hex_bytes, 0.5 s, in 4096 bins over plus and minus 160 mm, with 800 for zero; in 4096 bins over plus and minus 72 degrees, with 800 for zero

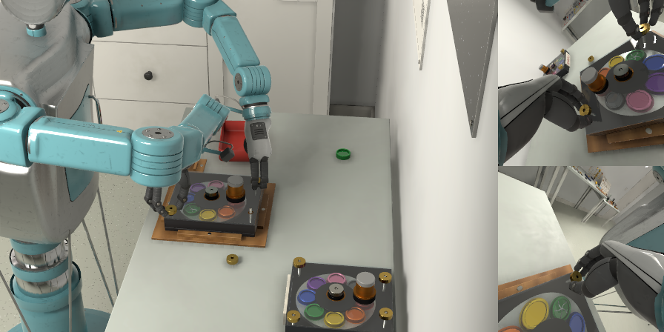R -177 1088 1424, 0 100 0, -89 0 -45, 21, tips 15 29 124, 24 66 125, 6 65 125. L 9 1090 1527, 1 100 2, -21 -1 98, 19, tips 15 -30 124, 24 -65 125, 7 -63 125. Base. Camera 1150, 0 57 82, 100 1 0

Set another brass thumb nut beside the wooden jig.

806804803805805C20BC77FD7EA8008007F18008008008008067FC7FC7F680F3EBFD180C7877DB7F58487E87FE8497E6800800800
